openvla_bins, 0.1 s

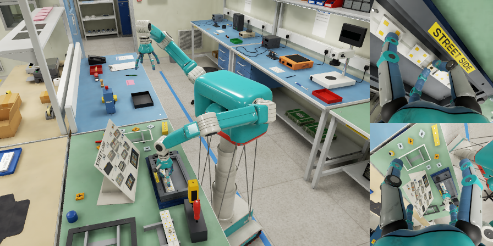R -216 -337 1557, 2 85 53, 59 42 -70, 126, tips 0 -73 123, 72 0 123, 0 72 123, -72 0 123. L -105 287 1471, 3 85 53, -96 17 -22, 9, tips 0 11 123, 79 0 120, 0 -11 123, -79 0 120. Base. Camera 1071, -3 -85 -53

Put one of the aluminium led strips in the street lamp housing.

128 128 128 128 128 128 255 128 128 128 128 128 128 128 128 128 128 128 128 128 128 128 128 128 128 0 128 131 130 128 128 128 128 126 129 128 128 128 128 128 128
